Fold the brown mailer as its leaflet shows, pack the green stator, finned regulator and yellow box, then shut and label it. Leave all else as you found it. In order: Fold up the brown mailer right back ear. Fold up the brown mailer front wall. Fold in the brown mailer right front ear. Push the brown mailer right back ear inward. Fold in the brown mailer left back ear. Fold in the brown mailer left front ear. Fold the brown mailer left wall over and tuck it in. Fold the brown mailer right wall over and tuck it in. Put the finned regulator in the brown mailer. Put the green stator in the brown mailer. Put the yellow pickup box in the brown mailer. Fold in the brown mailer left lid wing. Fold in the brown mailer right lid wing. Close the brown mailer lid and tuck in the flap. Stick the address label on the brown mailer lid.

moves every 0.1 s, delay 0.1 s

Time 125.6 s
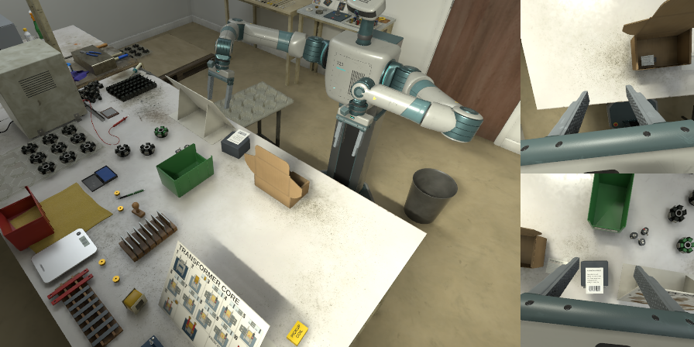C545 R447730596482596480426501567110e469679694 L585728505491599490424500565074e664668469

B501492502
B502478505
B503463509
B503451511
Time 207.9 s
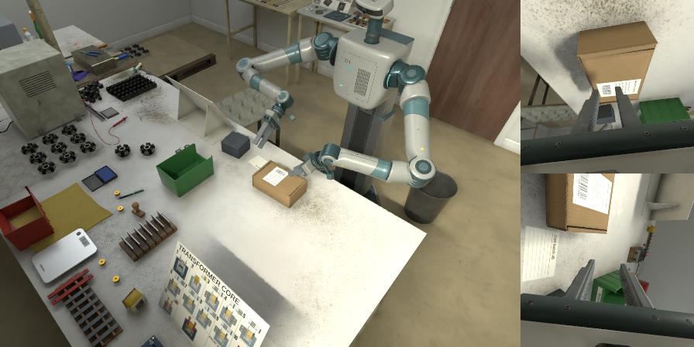C545 R494768561448558437463418456050e481725673 L538777522450577540436500423033e651728475

L544481457
L542481460
L530487472
hold
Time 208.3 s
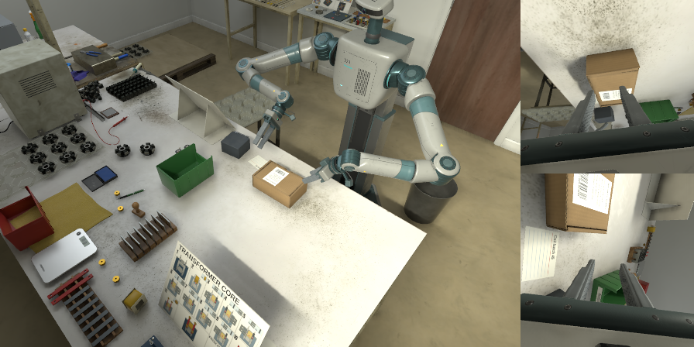C545 R494768561448558437463418456050e481725673 L554770506451577541436499423050e672721471

hold
hold
L500499501
hold
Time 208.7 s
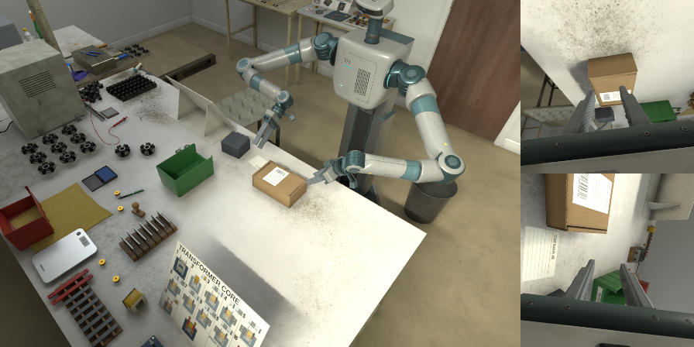C545 R494768561448558437463419455050e481725673 L555769505451577541436500423050e673720471

hold
L502499500
R501498502
hold
hold
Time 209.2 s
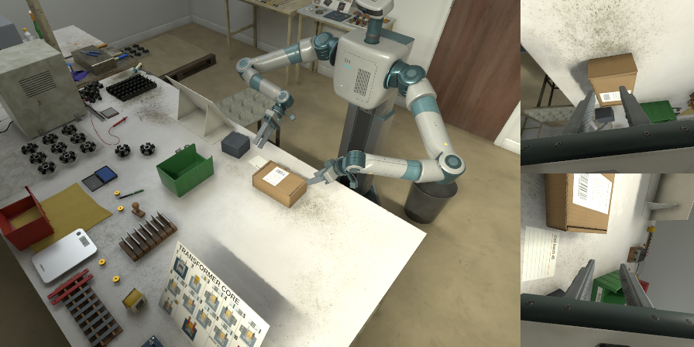C545 R494768561448558437463419455050e481724673 L555769505451577541436500423050e673720471

R501499501
hold
hold
hold
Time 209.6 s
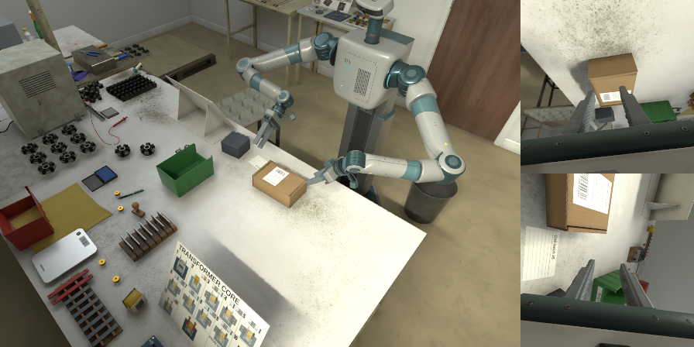C545 R494768561448558437463418455050e481724673 L555769505451577541436500423050e673720471

hold
hold
hold
